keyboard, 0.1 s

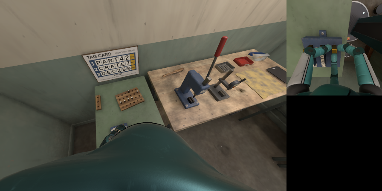R -127 723 119, 7 100 2, -22 3 -98, 20, tips 0 -18 152, 16 9 151, -16 9 151. Base. Camera 787, 0 84 54, 100 0 0

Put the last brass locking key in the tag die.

> a1 r9 index 1 0 1
